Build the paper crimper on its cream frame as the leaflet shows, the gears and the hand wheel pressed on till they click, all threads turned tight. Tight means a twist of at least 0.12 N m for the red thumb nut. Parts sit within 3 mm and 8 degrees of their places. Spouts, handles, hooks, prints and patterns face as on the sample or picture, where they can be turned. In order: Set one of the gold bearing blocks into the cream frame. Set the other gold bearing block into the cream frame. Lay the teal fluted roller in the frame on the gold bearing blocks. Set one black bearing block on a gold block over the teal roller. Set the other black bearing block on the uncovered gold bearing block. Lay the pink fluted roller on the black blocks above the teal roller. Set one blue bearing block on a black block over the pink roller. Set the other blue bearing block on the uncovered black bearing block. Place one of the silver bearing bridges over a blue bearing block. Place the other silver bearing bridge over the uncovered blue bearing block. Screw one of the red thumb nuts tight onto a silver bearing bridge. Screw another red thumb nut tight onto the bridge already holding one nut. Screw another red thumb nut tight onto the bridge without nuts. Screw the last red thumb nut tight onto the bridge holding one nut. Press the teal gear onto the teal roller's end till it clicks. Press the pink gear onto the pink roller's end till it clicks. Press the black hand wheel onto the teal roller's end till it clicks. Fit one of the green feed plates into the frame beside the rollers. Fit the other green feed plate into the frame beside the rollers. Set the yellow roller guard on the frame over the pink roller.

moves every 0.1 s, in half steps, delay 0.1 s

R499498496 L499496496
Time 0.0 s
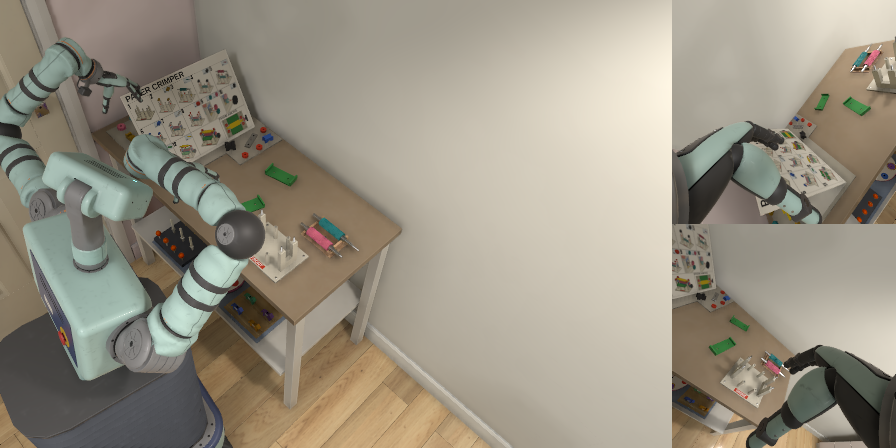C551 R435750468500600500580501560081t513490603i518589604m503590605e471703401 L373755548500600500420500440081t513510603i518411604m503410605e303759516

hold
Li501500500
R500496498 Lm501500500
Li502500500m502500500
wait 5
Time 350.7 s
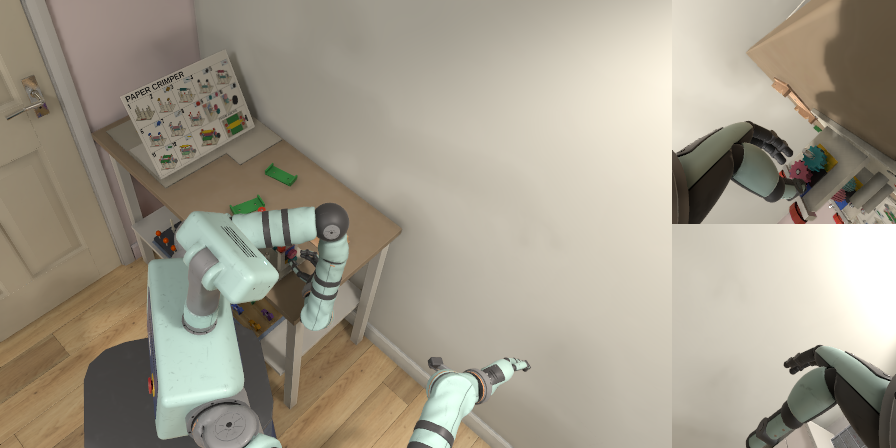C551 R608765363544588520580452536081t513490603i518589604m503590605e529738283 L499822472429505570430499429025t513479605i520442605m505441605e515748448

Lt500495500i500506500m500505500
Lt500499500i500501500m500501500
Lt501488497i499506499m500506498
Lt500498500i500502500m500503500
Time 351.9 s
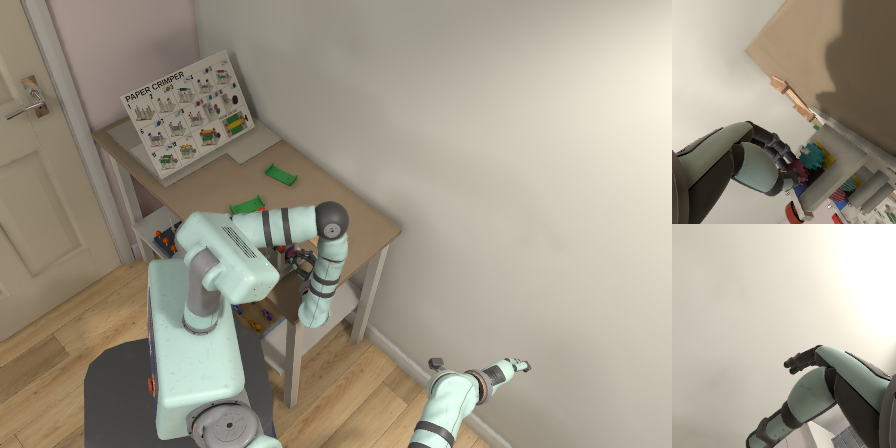C551 R608765363543588520580452536081t513490603i518589604m503590605e529738283 L498822474429505570429499429011t513473605i520448605m505450604e515748450

hold
Lm500497502
hold
hold
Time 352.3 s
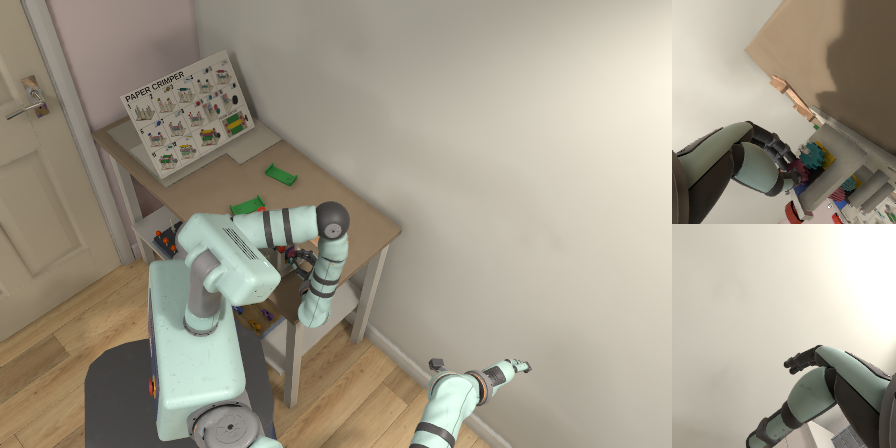C551 R608765363543588520580452536081t513490603i518589604m503590605e529738283 L498822474429505570429499429011t513473605i520448605m505450604e515748450

L481498515
L479498517m501496503
hold
hold
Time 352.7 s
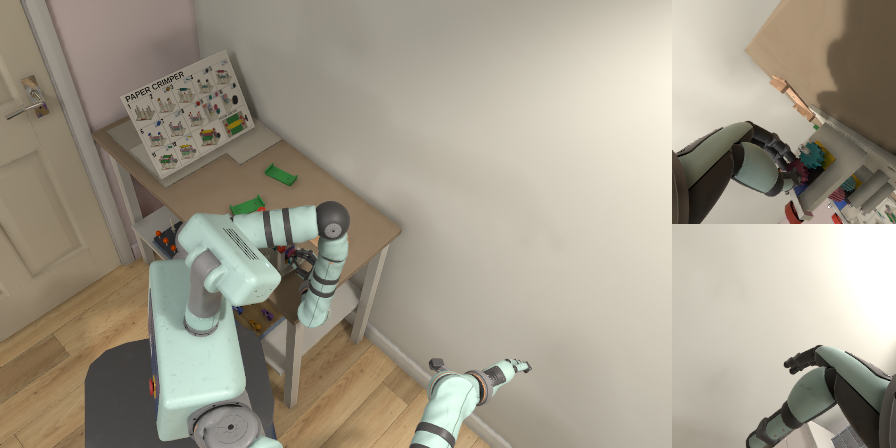C551 R608765363543588520580452536081t513490603i518589604m503590605e529738283 L497822474429505570429499429011t513473604i520448605m505450604e515748450

Lt499501500
Lm500495503
L481500515
L493500503m500495504
L503498492m501494504
L505498493
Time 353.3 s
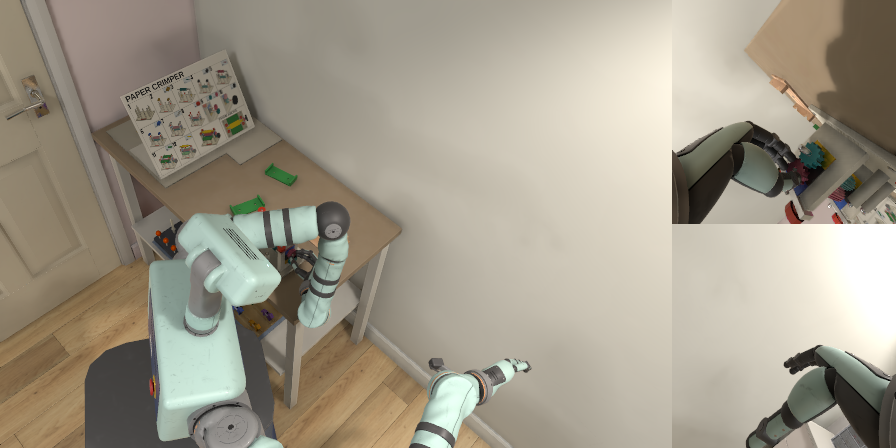C551 R608765363543588520580452536081t513490603i518589604m503590605e529738283 L498822474429505570430499429012t513473604i520448605m505449605e515748450

hold
hold
Lm500502499
Lm499504498
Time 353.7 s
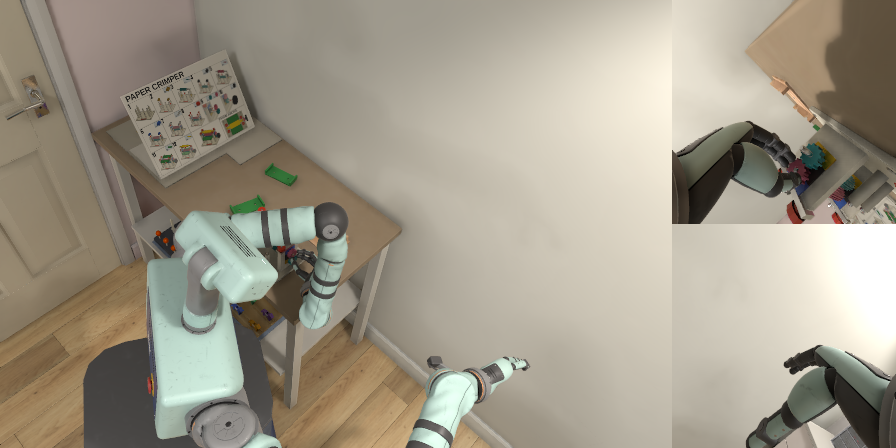C551 R607765363544588520580452536081t513490603i518589604m503590605e529738283 L498822473429505570430499429015t512473604i520448605m506444608e515748448

hold
Lt501505500i500495500m499497498
Lt501510500i500489500m500490499
Li500490500
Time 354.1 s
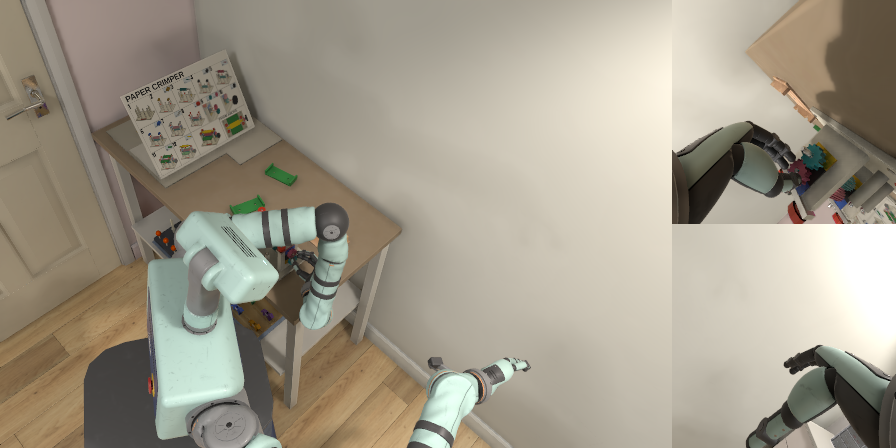C551 R607765363544588520580452536081t513490603i518589604m503590605e529738283 L498822473429505570430499429017t512476604i520446605m505446605e515748448

Lm500494500
Lt500503500
hold
L495498503
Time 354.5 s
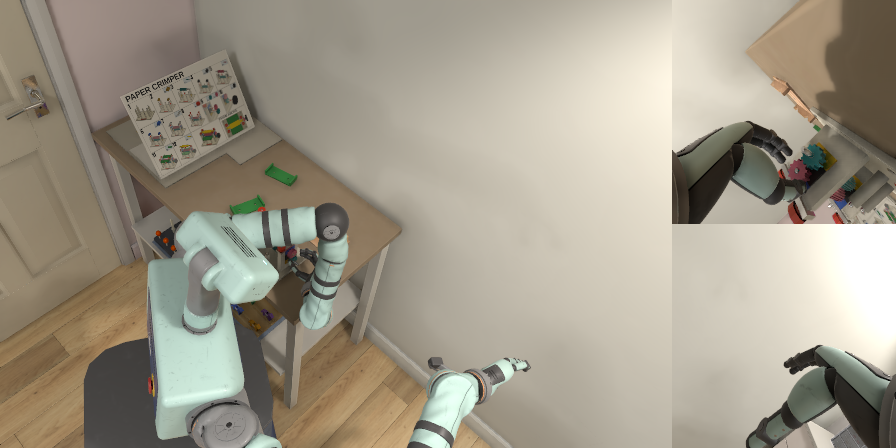C551 R608765363544588520580452536081t513490603i518589604m503590605e529738283 L499822473429505570430499429033t513483604i520438605m505438605e515748448

L490498509e500506514
L486498512
L486498512
L490498511
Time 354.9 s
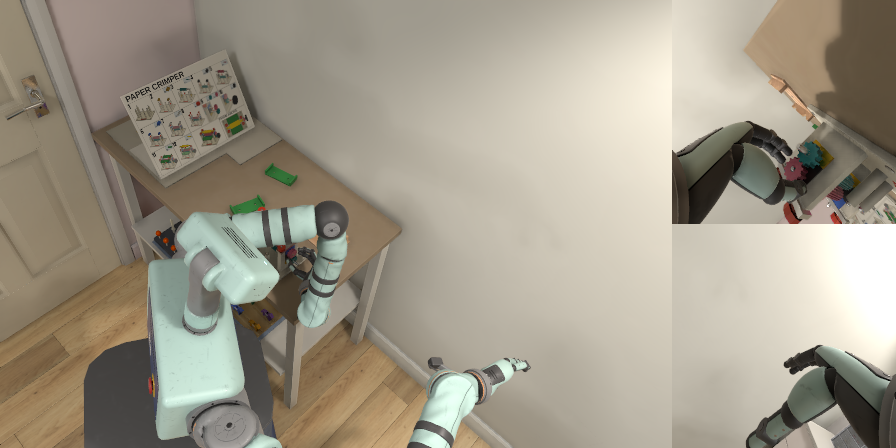C551 R608765363544588520580452536081t513490603i518589604m503590605e529738283 L497822474429505570430499429033t513484605i520438605m505438605e515748450

L493498505
hold
hold
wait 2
L498498502
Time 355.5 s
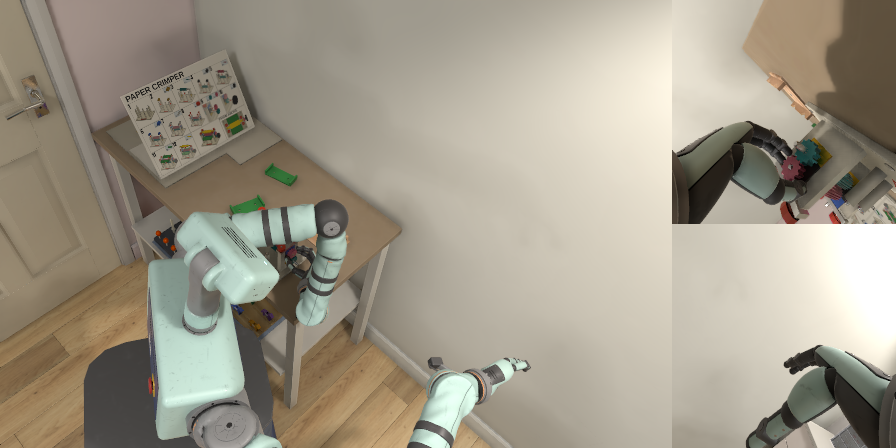C551 R607765363544588520580452536081t513490603i518589604m503590605e529738283 L496822475429505570430499429033t513484605i520438605m505438605e515748451

hold
L498500502
hold
L498498502
hold
Lt500496500i500503500m500503500
Lt500494500i500505500m500505500
Lm500505500
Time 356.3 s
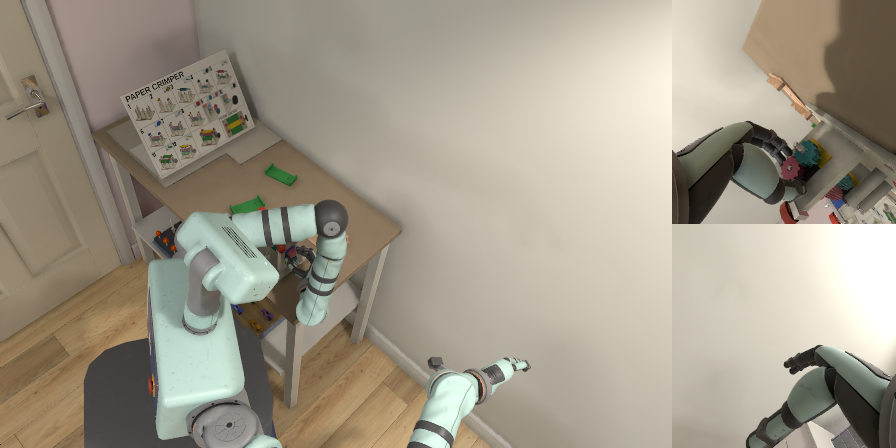C551 R607765363544588520580452536081t513490603i518589604m503590605e529738283 L496822475429505570430499429031t513482605i520439605m505439605e515748451

Lt500495500i500505500m500505500
Lt500496500i500505500m500505500
Lt500499500i500501500m500501500
Lt500493498i500502499m500503498
Lt501487496i499505498m500505497
Lt501483495i499507498m500507497
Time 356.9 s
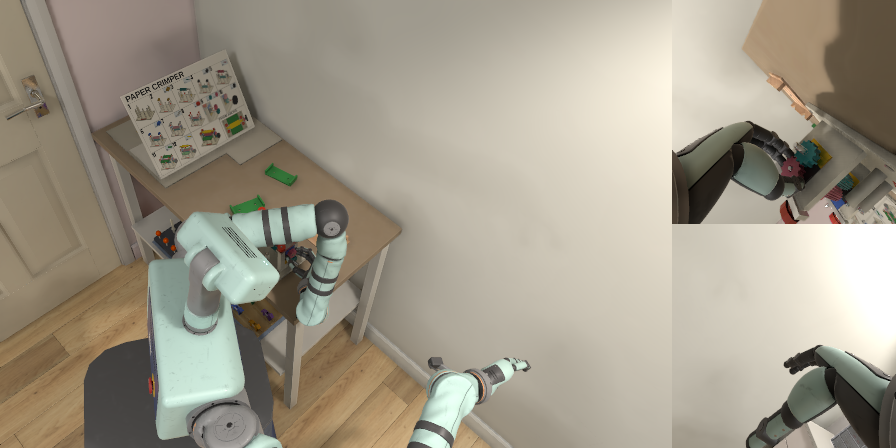C551 R608765363544588520580452536081t513490603i518589604m503590605e529738283 L496822475429505570430499429022t513478605i520443605m505444605e515748451

Li499507498
Li499508498m500508497
hold
hold
L503498496
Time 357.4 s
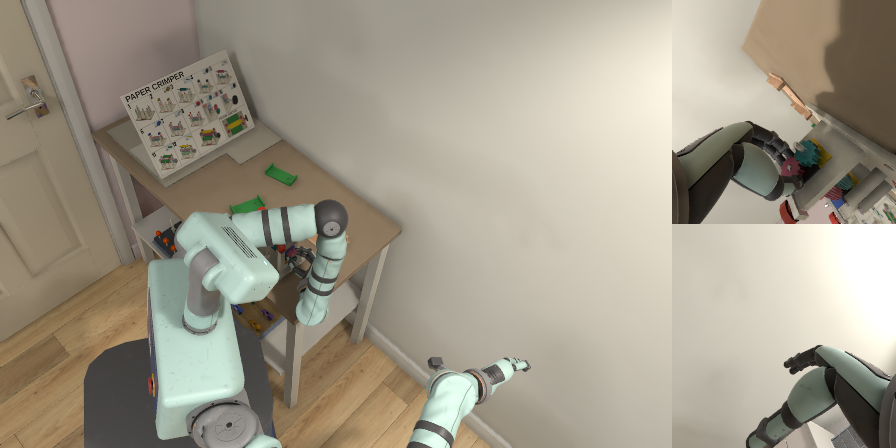C551 R607765363544588520580452536081t513490603i518589604m503590605e529738283 L496822475429505570430499429020t513477604i520444605m505444605e515748451

L508498491
hold
hold
L498498502
L495498505
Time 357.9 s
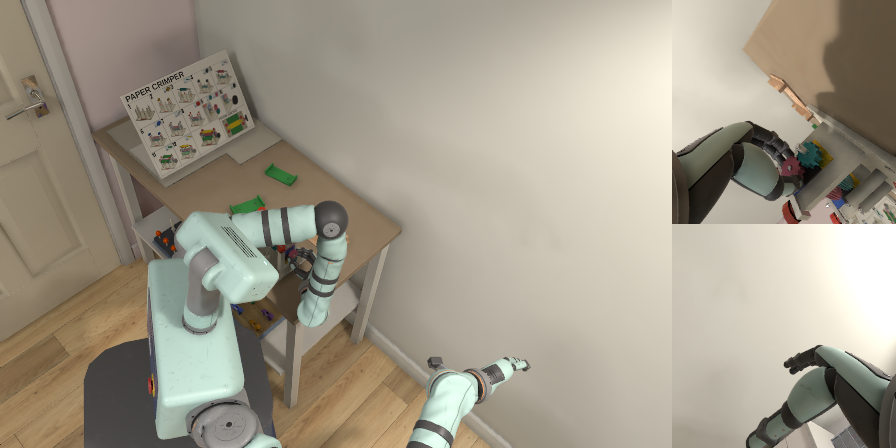C551 R607765363544588520580452536081t513490603i518589604m503590605e529738283 L497822474429505570430499429020t512477604i520444605m506444605e515748450

L495498505
L495498503t503484495m499507498
hold
hold
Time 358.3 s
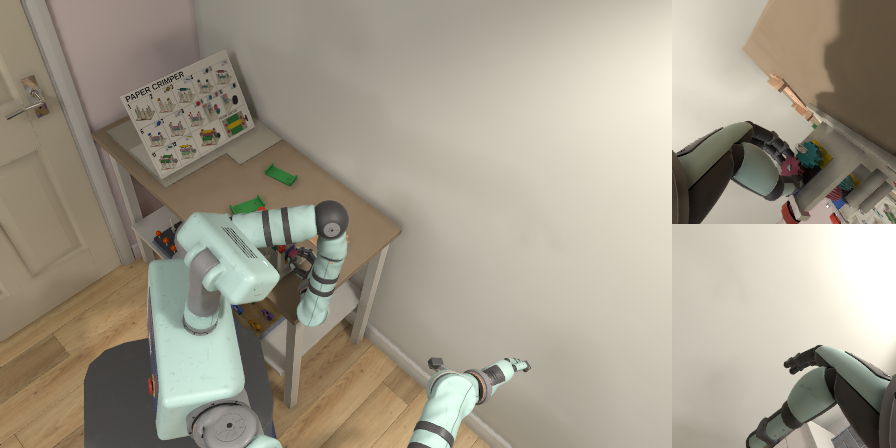C551 R608765363544588520580452536081t513490603i518589604m503590605e529738283 L497822475429505570430499429020t513477604i520444605m505444605e515748450

hold
Lt501491498i499504499m500504499
Lt500499500i500501500m500501500
Lt500501500i500499500m500499500
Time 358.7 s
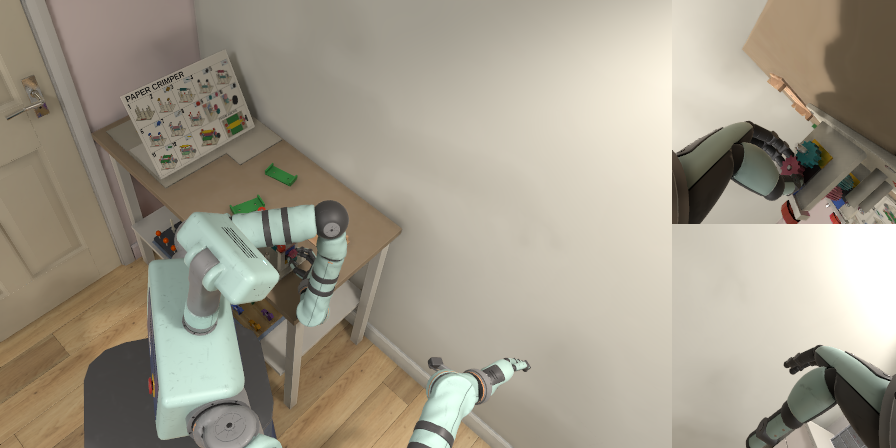C551 R608765363544588520580452536081t513490603i518589604m503590605e529738283 L497822475429505570430499429021t514477604i520444605m504444605e515748450

Lt500501500i500499500m500498500
Lt500502500i500498500m500497500
Lt500502500i500497500m500497500
Lt500503500i500497500m500497500
hold
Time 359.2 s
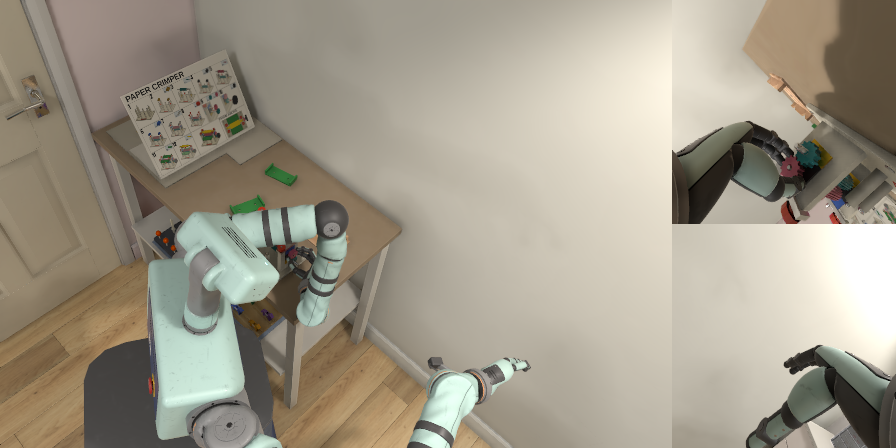C551 R607765363544588520580452536081t513490603i518589604m503590605e529738283 L496822475429505570430499429026t514480605i520441605m504441605e515748450

hold
Lt499501500m501499500
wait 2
L515496484t500505500i500495500m500496500
L531490473498500498500t500510500i500490500m500490500e500494486
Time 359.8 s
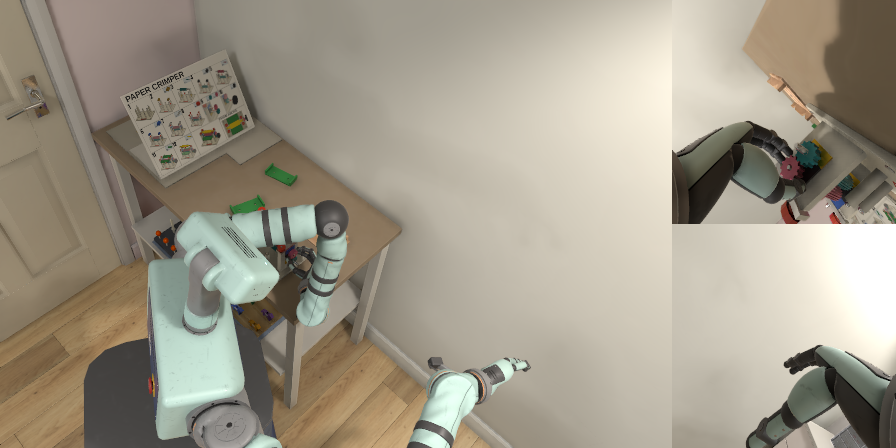C551 R607765363544588520580452536081t513490603i518589604m503590605e529738283 L498822474429505570430499429032t513483605i520438605m505438605e515748449

L536464490493504493500t500513500i500488500m500488500e489462514
L535438518486508489500i500491500e475434553
L533428534482508487500m500495500e461422577
L533426542480510485500e447428586
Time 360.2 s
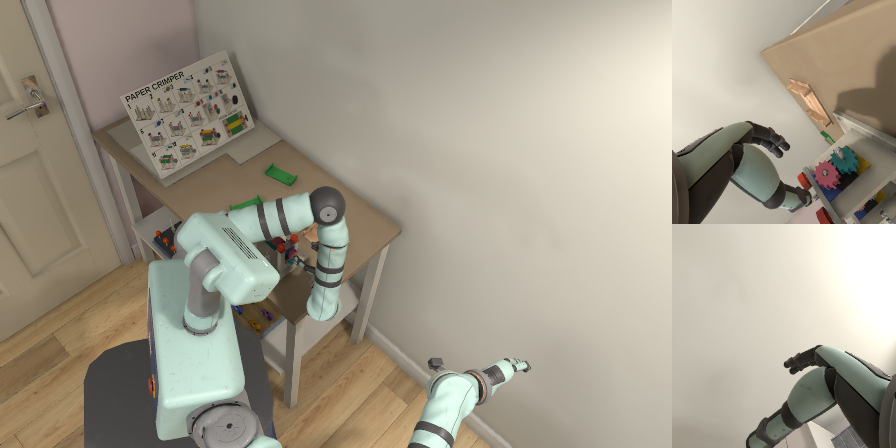C551 R607765363543588520580452536081t513490603i518589604m503590605e529738283 L505814474432514572427497431055t513494605i520427605m505427605e512739454

L535424544478512484500e433436594
L531430542478510486500e424452601
L534430538478510486500
L536428537476512484500
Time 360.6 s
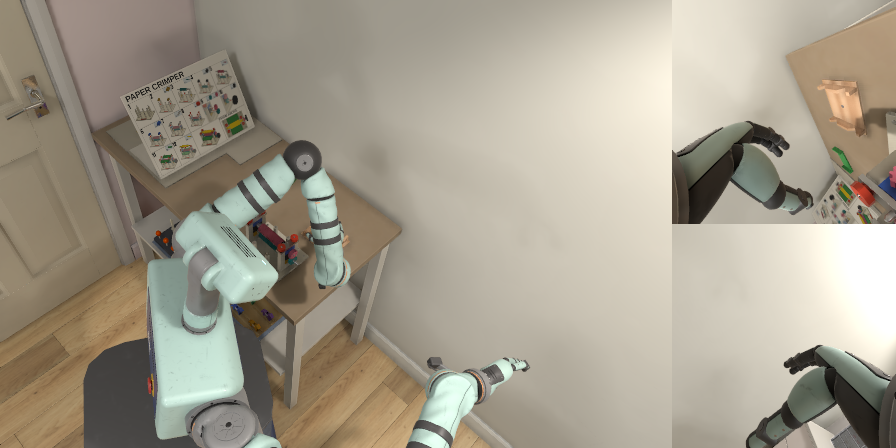C551 R607765363544588520580452536081t513490603i518589604m503590605e529738283 L514798483440535572422495438057t513495605i520426605m505426605e497725474

L532426536476512486500
L531424536478512486500
L531420534478510486500e429518561
L531418532478510488500
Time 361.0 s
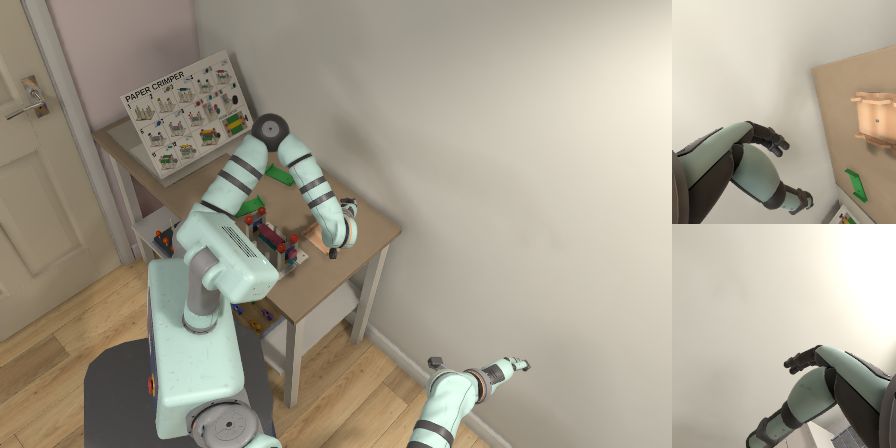C551 R607765363544588520580452536081t513490603i518589604m503590605e529738283 L522783491452555569416494446057t513495605i520426605m505426605e477722493

L530424527481510491500
L527430523485508493500
L521440518487506494500
L516454513491504494500
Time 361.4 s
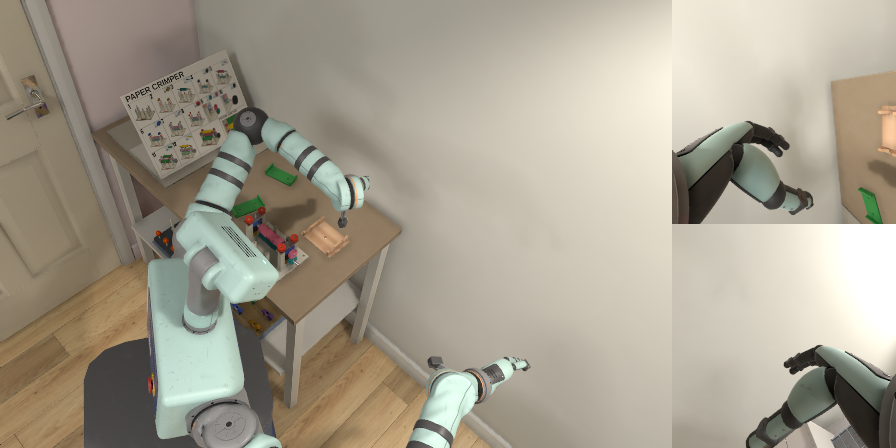C551 R607765363544588520580452536081t513490603i518589604m503590605e529738283 L529767497460567562412492453057t513495605i520426605m505426605e466724500

L507474507496504497500
hold
hold
hold
hold
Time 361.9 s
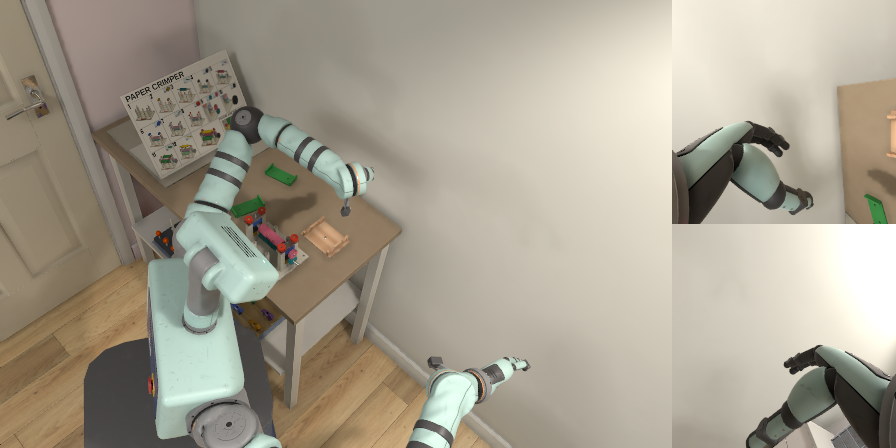C551 R607765363544588520580452536081t513490603i518589604m503590605e529738283 L531763498463570561411492455057t513495605i520426605m505426605e464725501

hold
L499498496
hold
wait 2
B499503502
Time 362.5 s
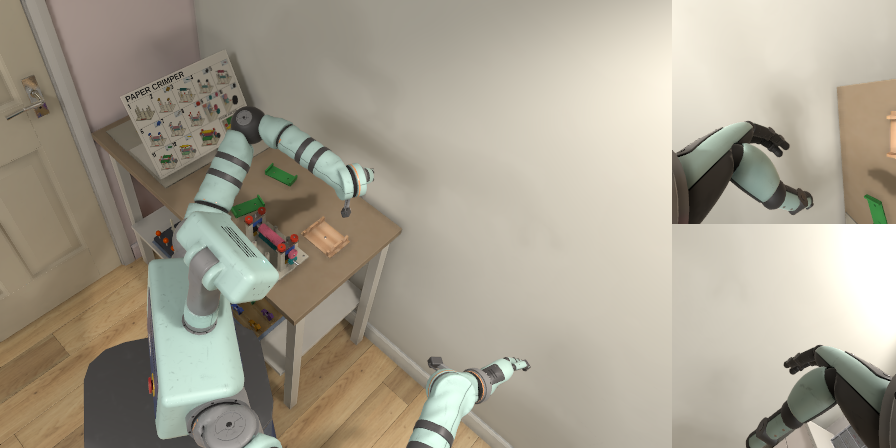C551 R607765363544588520580452536081t513490603i518589604m503590605e529738283 L531763498463570561411492455057t513495605i520426605m505426605e464724501

B496512508
B492524517
B489536525
B486546532
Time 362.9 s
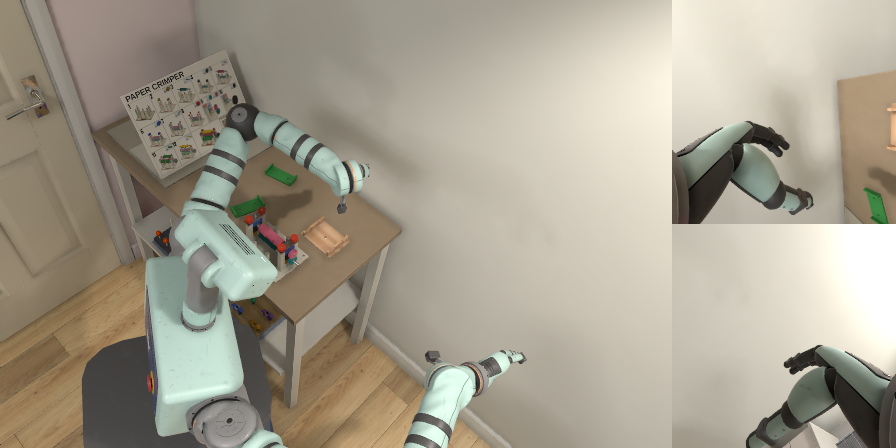C551 R606766371543588521579452538081t513490603i518589604m503590605e528738290 L526762503461569561412492452057t513495605i520426605m505426605e458724507

B483553537
B481557539
B481557539
B481555538
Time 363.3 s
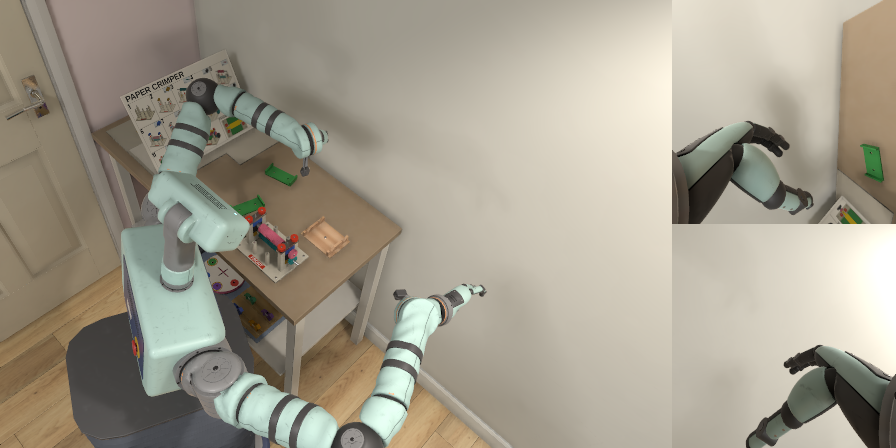C551 R590765412541588525574452547081t513490603i518589604m503590605e524738321 L497763535455570555418492443057t513495605i520426605m505426605e430725528

B483549535
B486541530
L503494492 B490532523
B494520514
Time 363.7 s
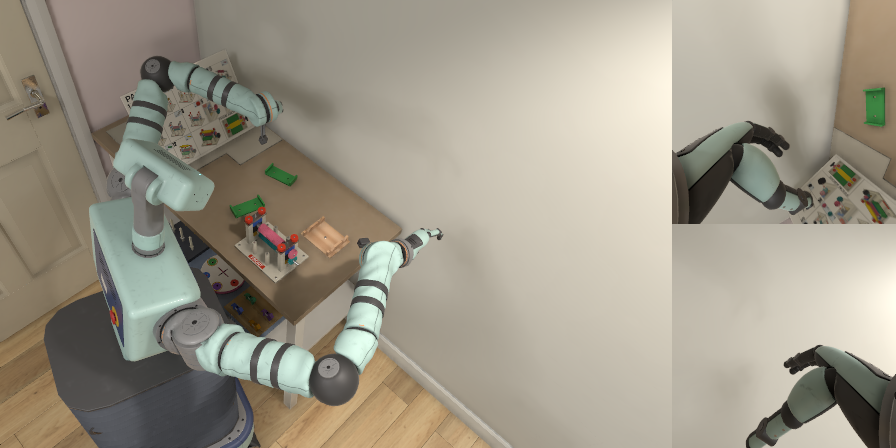C551 R570764450538588530568452555081t513490603i518589604m503590605e515738353 L463763561449570550425492434057t513495605i520426605m505426605e396724547

B498508506
B500508506
B500519513
B499533522
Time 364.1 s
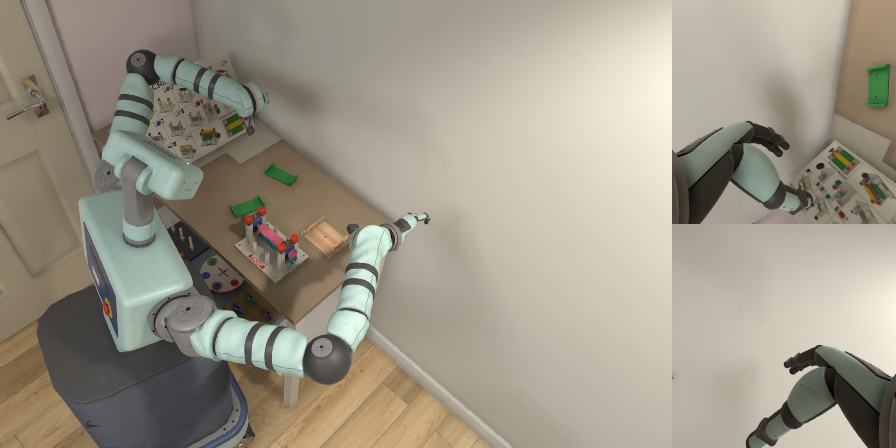C551 R568765456536588531567452556081t513490603i518589604m503590605e514738358 L458762564447569549427492432057t513495605i520426605m505426605e392724550

B498545529
B498553535
B498559540
B497561541
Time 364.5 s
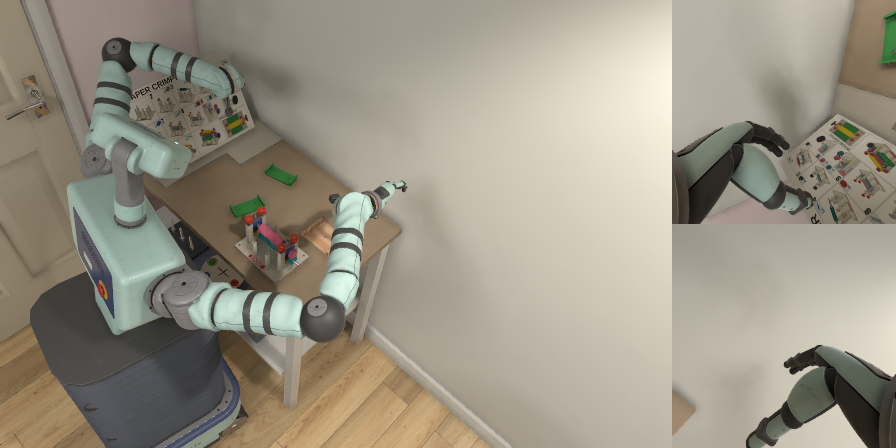C551 R549764493533588534561452563081t513490603i518589604m503590605e506738393 L429763590443570543434492425057t513495605i520426605m505426605e361725569

B497559540
B497554537
B498547533
B499538526
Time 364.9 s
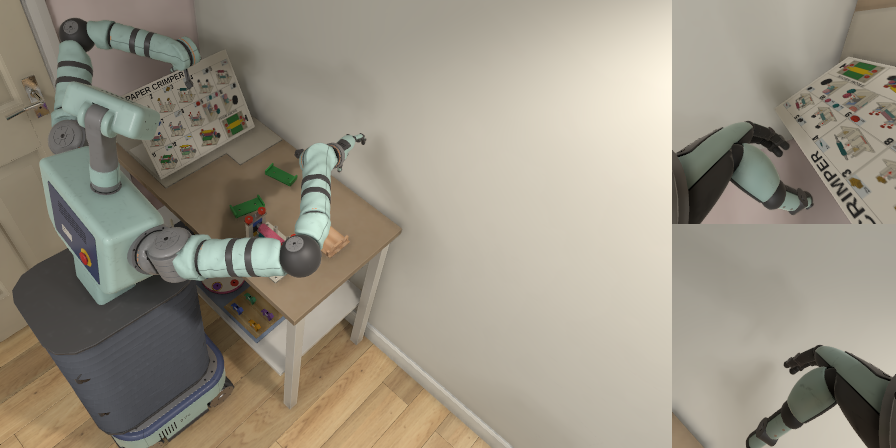C551 R528765527529588537554452569081t513490603i518589604m503590605e497738418 L398763610438570537443492418057t513495605i520426605m505426605e338724581

B499526518
B500512509
hold
hold
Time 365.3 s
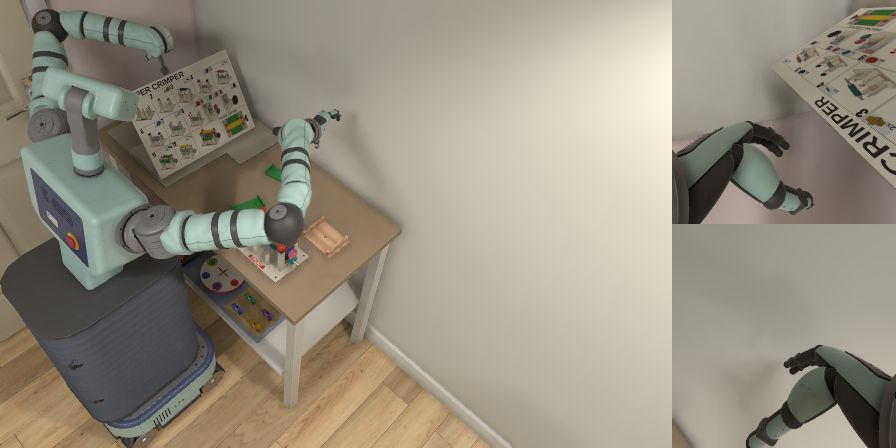C551 R514764545528588539550452573081t513490603i518589604m503590605e491738434 L380763621437570533448492415057t513495605i520426605m505426605e322724587

hold
hold
hold
hold
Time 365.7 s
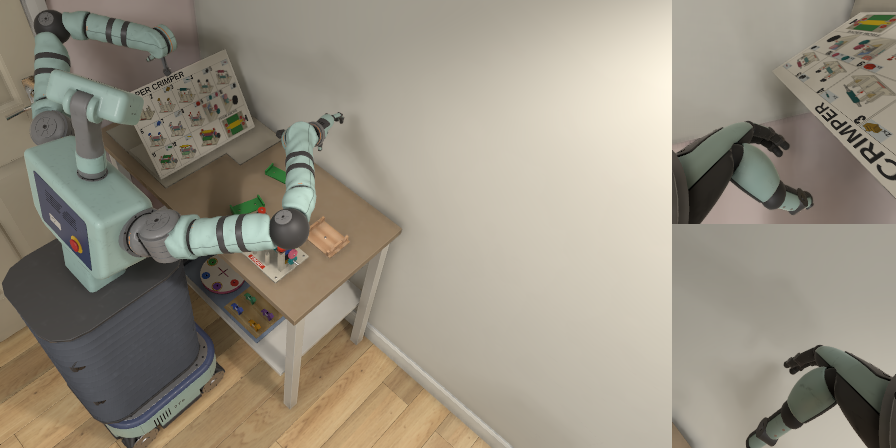C551 R516765543527588539550452572081t513490603i518589604m503590605e491738434 L382763619436570533448492415057t513495605i520426605m505426605e322724587

hold
hold
hold
L511506518497502493500
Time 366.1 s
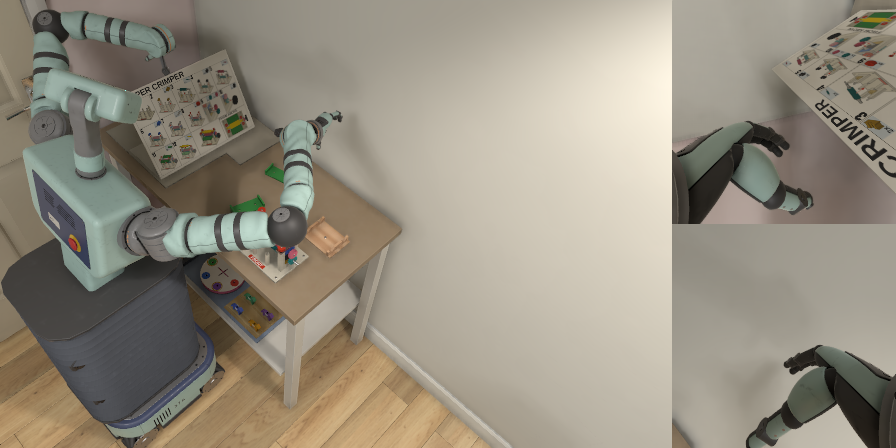C551 R516765544527588539550452572081t513490603i518589604m503590605e491738434 L381763619436570533448492415057t513495605i520426605m505426605e322724587

L522518540492504487500
L527530555487506480500
L530536564486508475500
L529538566486508475500
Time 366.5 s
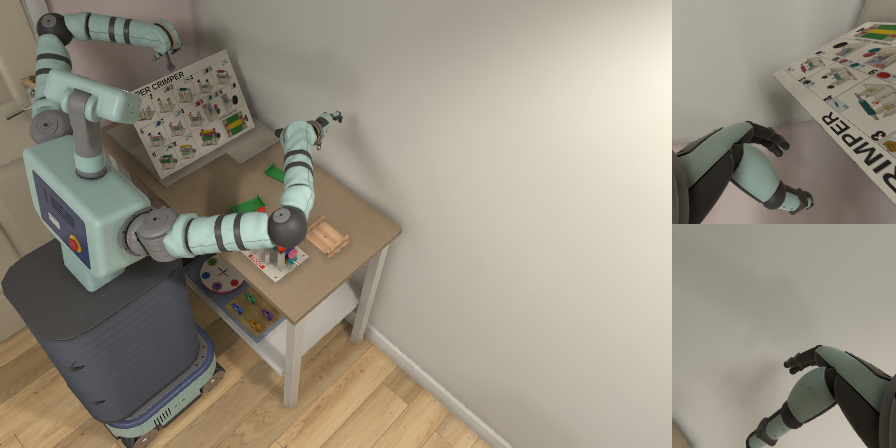C551 R516765544527588539550452572081t513490603i518589604m503590605e491738434 L387768629446579529444492417057t513495605i520426605m505426605e323731591

L526538565484508473500
L524538565483510471500
L520540564483510471500
L518544564482510473500
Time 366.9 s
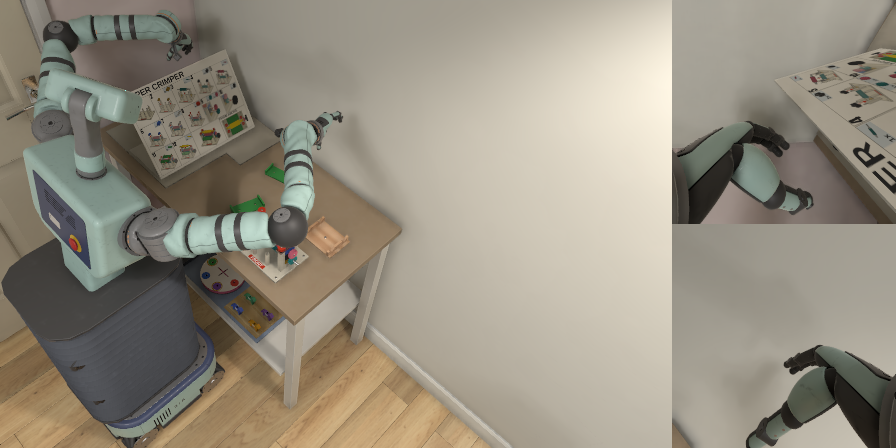C551 R516765544527588539550452572081t513490603i518589604m503590605e491738434 L393777642461590522439493421057t513495605i520426605m505426605e324736593

L516546562482510473500
L512550559482510473500
L507558556484510473500
L500570549484510473500
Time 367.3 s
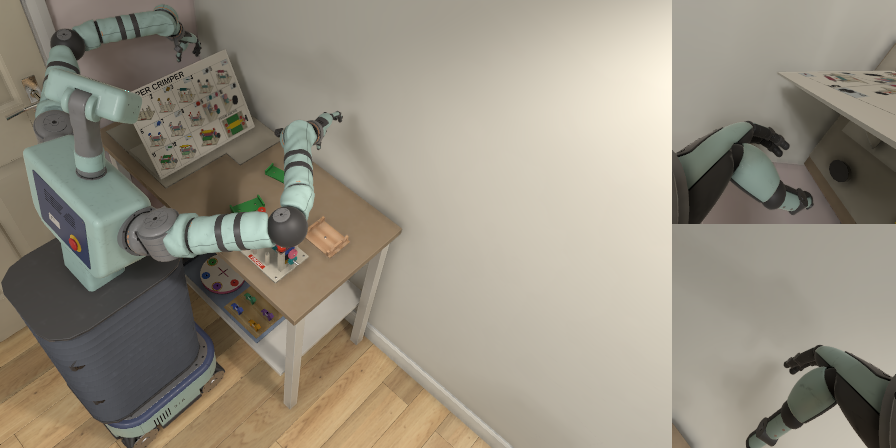C551 R516765544527588539550452572081t513490603i518589604m503590605e491738434 L397788655481598510432494427057t513495605i520426605m505426605e326745596

L493580539486508475500
L490588525491506482500e507548505
L488594510497504491500e505546505
L492588501501502496500
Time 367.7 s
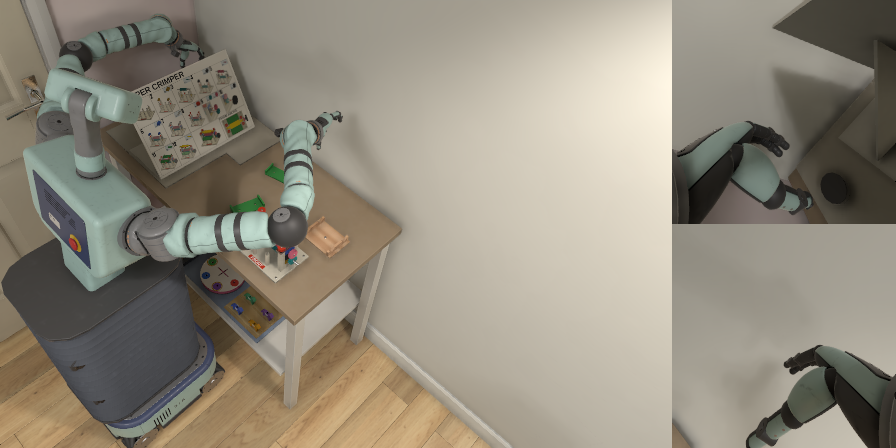C551 R516765544527588539550452572081t513490603i518589604m503590605e491738434 L397806664498600500427498432057t513495605i520426605m505426605e328756598

L494580497
L497564495
L499548496
L499526496
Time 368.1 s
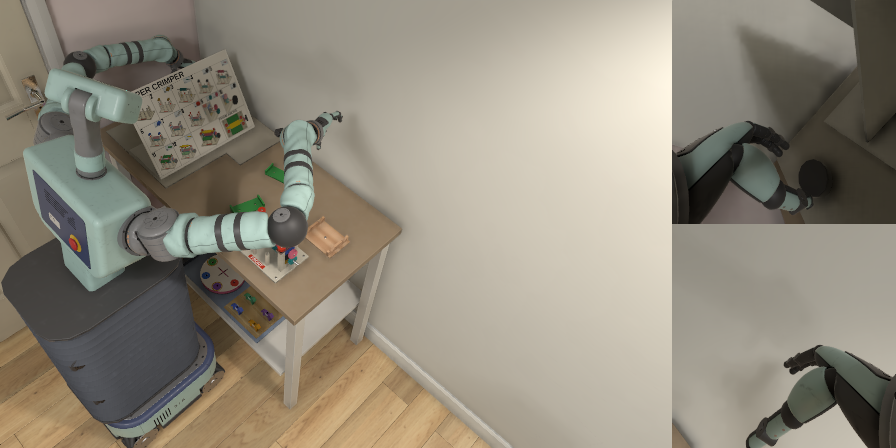C551 R516765544527588539550452572081t513490603i518589604m503590605e491738434 L396826665500600500426500432057t513495605i520426605m505426605e328766598

hold
hold
hold
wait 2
L500494498
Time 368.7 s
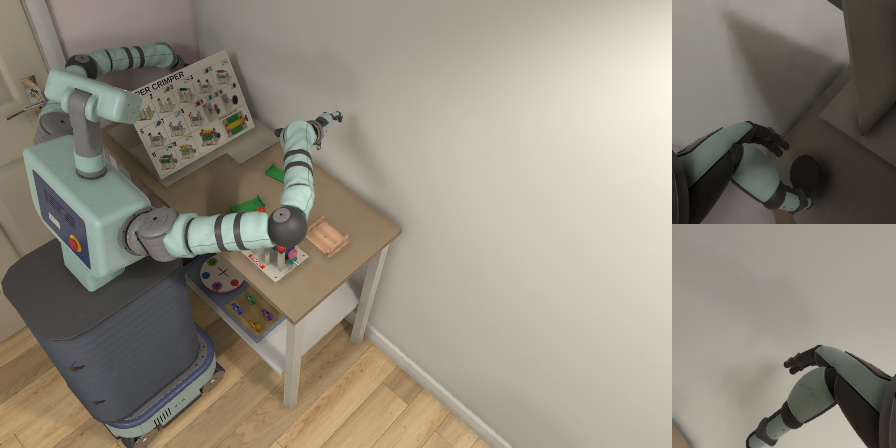C551 R516765544527588539550452572081t513490603i518589604m503590605e491738434 L396828664500600500426500432057t513495605i520426605m505426605e328766598

hold
hold
hold
L498508498
L498520498
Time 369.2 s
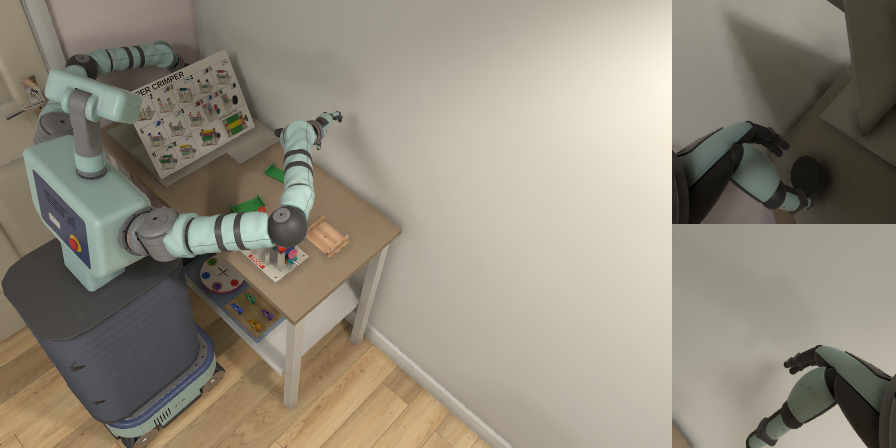C551 R516765544527588539550452572081t513490603i518589604m503590605e491738434 L396828665500600500426500432057t513495605i520426605m505426605e328766598

L498526498
L501526496
L501522496
L498516498
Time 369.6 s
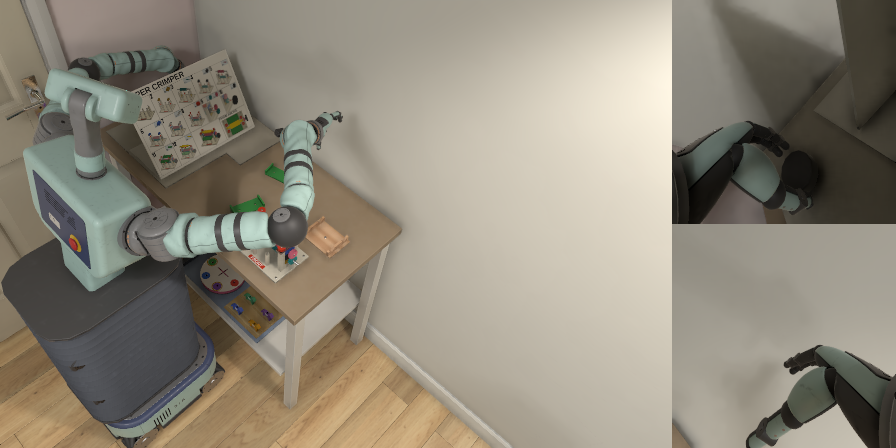C551 R516765544527588539550452572081t513490603i518589604m503590605e491738434 L396834665500600500426500432057t513495605i520426605m505426605e330770598

L498508498
hold
hold
L499496496
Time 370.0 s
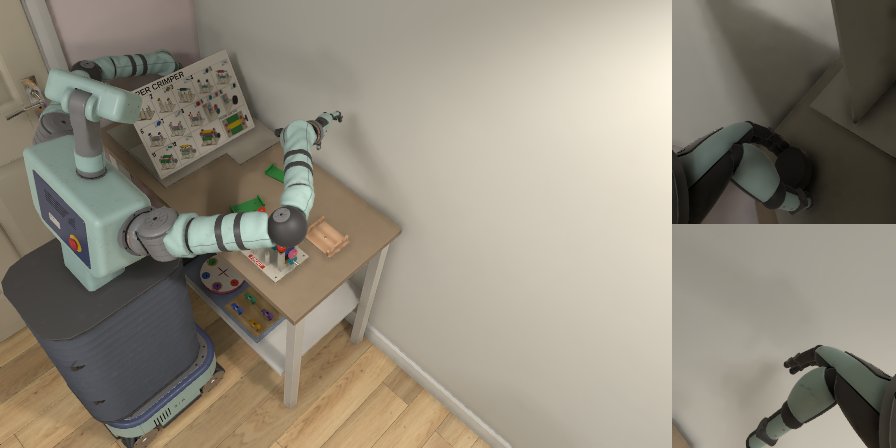C551 R516765544527588539550452572081t513490603i518589604m503590605e491738434 L396837665500600500426500432057t513495605i520426605m505426605e330771598

hold
Lt500497500i500503500m500503500
Lt500495500i500505500m500505500
Lt500495500m500505500
Lt500495500i500505500m500505500
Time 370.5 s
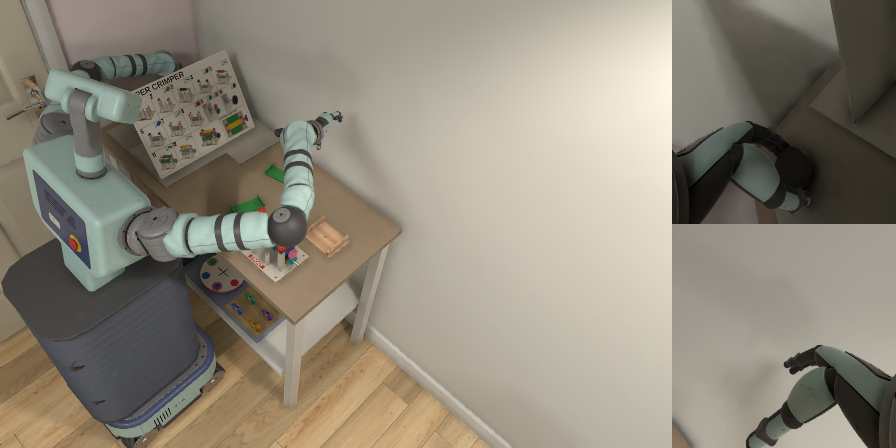C551 R516765544527588539550452572081t513490603i518589604m503590605e491738434 L396837665500600500426500432053t513494605i520429605m505428605e330771598

Lt500496500i500505500m500505500
Lt500496500i500505500m500505500
Lt500497500i499501500m500501500
Lt501489499i499504500m500503499
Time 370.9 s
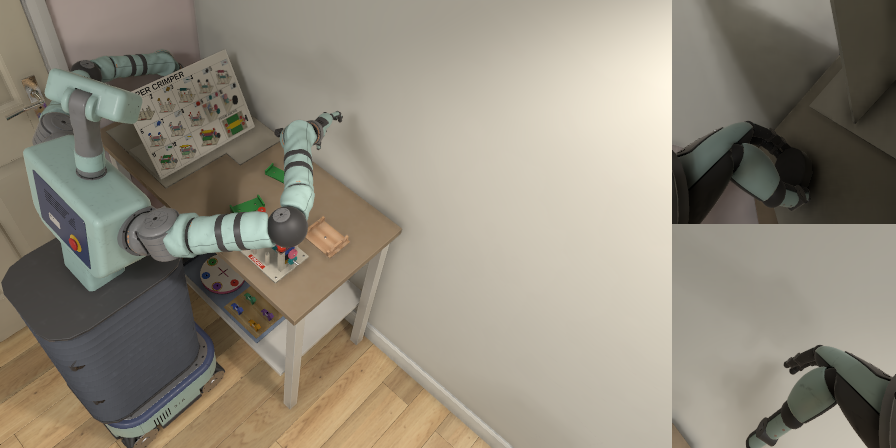C551 R516765544527588539550452572081t513490603i518589604m503590605e491738434 L396837665500600500426500432045t513491605i520433605m505433606e330771598

Lt501482497i499507499m500507498
Lt501480497i499509499m500509498
Lt501480496i499511498m500511497
hold
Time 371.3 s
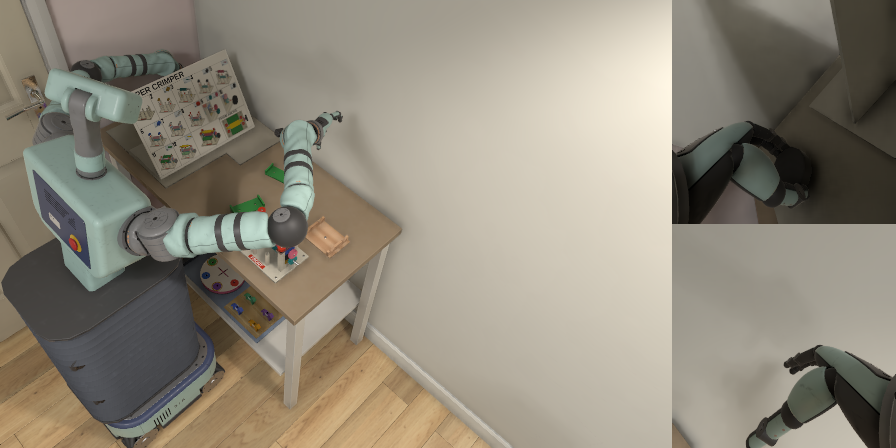C551 R516765544527588539550452572081t513490603i518589604m503590605e491738434 L396837665500600500426500432043t513488604i520433605m505433605e330771598

hold
L498466498m500510498
L498436498502502502500
L499414496503504507500e500454502
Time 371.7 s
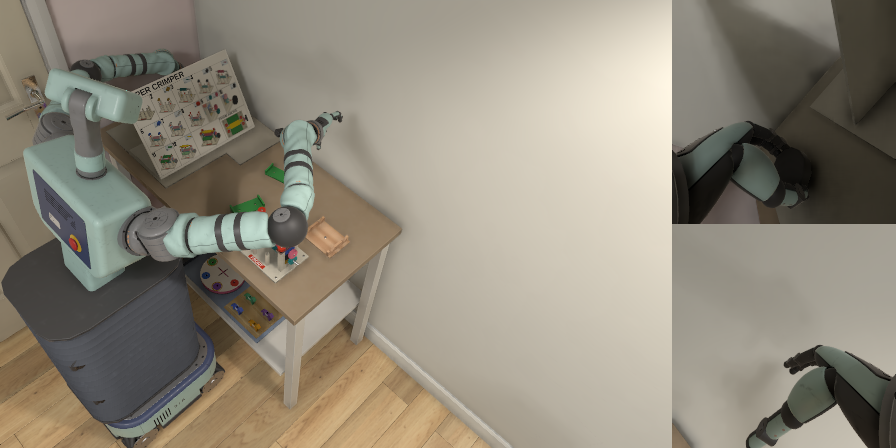C551 R516765544527588539550452572081t513490603i518589604m503590605e491738434 L396832665500600500426500432042t513488604i520434605m505434605e329768598

L499402496504504513500e508446501
L496394499505506517500
L494394499505506517500
L492394497505506517500
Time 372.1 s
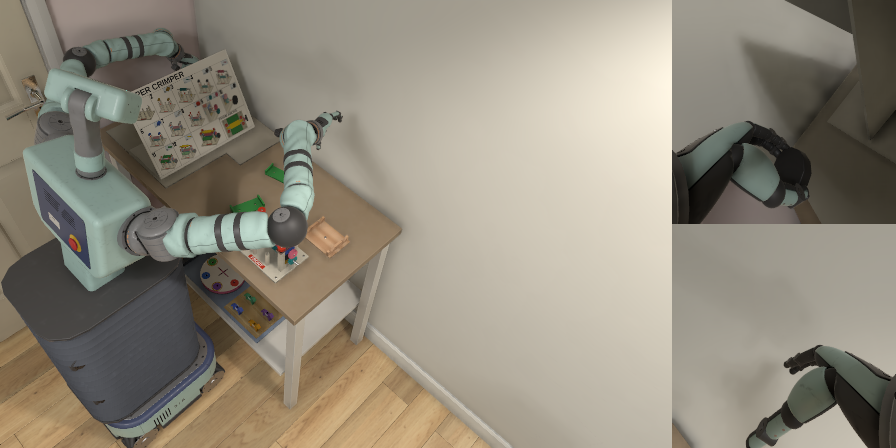C551 R516765544527588539550452572081t513490603i518589604m503590605e491738434 L395814665491600503424495435042t513488604i520434605m505434605e329759598

L491394494507508521500
L491394490507508521500
L494396485509508522500
L498400477508508524500e526452490
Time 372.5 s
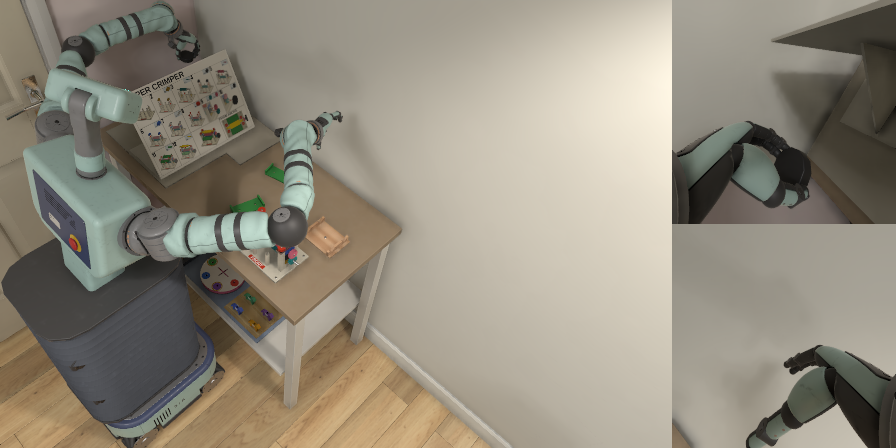C551 R516765544527588539550452572081t513490603i518589604m503590605e491738434 L393791664477597509422487439042t513488604i520434605m505434605e331749597

L502404466508508524500e528450489
L513412449510510524500
L523424435510510524500
L535442423510508524500
